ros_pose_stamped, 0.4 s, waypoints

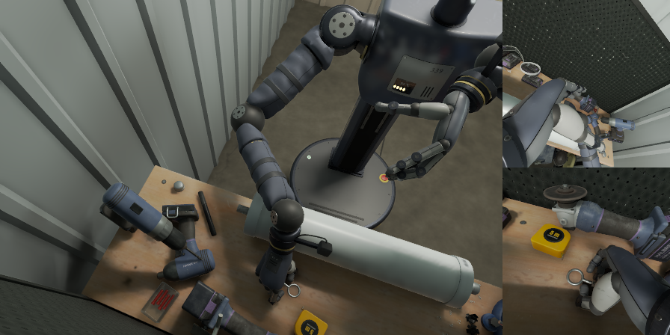R 676 -174 -1, 6 34 -94, 95 -30 -4, 13, tips 17 27 107, 17 67 107, 6 44 75, -10 40 66, -21 39 60. L 456 -98 405, 30 -91 -30, -92 -35 15, 96, tips 15 12 123, 21 -106 124, 4 -106 125, -13 -107 122, -28 -104 102. Camera 815 -226 881, -44 -14 -89, -31 95 1
right_pose: {position: {x: 0.6759, y: -0.1744, z: -0.0006}, orientation: {x: -0.795, y: -0.581, z: -0.127, w: 0.119}}
right_gripper: {position: 0.0135}
right_thumb: {thumb_x: 0.0172, thumb_y: 0.0268, thumb_z: 0.1066}
right_index: {index_x: 0.0174, index_y: 0.0669, index_z: 0.1074}
right_middle: {middle_x: 0.0063, middle_y: 0.0436, middle_z: 0.0748}
right_ring: {ring_x: -0.0097, ring_y: 0.0397, ring_z: 0.0663}
right_little: {little_x: -0.0215, little_y: 0.0389, little_z: 0.0599}
left_pose: {position: {x: 0.4559, y: -0.0980, z: 0.4047}, orientation: {x: 0.690, y: -0.418, z: 0.449, w: 0.384}}
left_gripper: {position: 0.0960}
left_thumb: {thumb_x: 0.0150, thumb_y: 0.0120, thumb_z: 0.1231}
left_index: {index_x: 0.0211, index_y: -0.1056, index_z: 0.1242}
left_middle: {middle_x: 0.0040, middle_y: -0.1062, middle_z: 0.1253}
left_ring: {ring_x: -0.0126, ring_y: -0.1069, ring_z: 0.1215}
left_little: {little_x: -0.0282, little_y: -0.1044, little_z: 0.1022}

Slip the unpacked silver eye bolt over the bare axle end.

right_pose: {position: {x: 0.6761, y: -0.1750, z: -0.0101}, orientation: {x: -0.795, y: -0.581, z: -0.127, w: 0.119}}
right_gripper: {position: 0.0137}
right_thumb: {thumb_x: 0.0178, thumb_y: 0.0269, thumb_z: 0.1059}
right_index: {index_x: 0.0174, index_y: 0.0670, index_z: 0.1075}
right_middle: {middle_x: 0.0060, middle_y: 0.0437, middle_z: 0.0752}
right_ring: {ring_x: -0.0098, ring_y: 0.0397, ring_z: 0.0661}
right_little: {little_x: -0.0213, little_y: 0.0389, little_z: 0.0599}
left_pose: {position: {x: 0.4557, y: -0.0981, z: 0.4047}, orientation: {x: 0.690, y: -0.418, z: 0.449, w: 0.384}}
